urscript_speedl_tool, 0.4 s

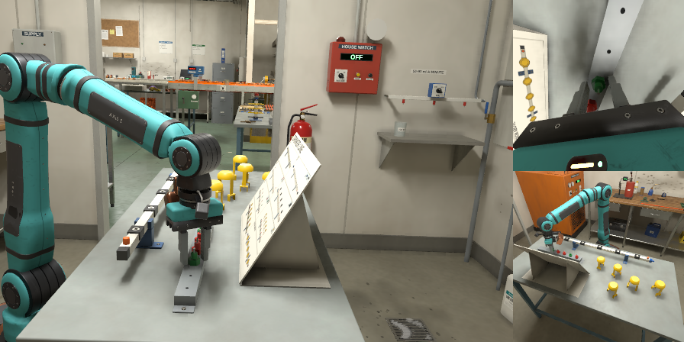R -117 404 852, 0 100 0, -86 0 -51, 36. Camera 446, 1 24 97, 100 -4 0

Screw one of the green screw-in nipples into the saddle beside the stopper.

speedl(in_tool([0.000, -0.001, 0.001, 0.00, 0.02, -0.02]), a=5)
rq_move(255)
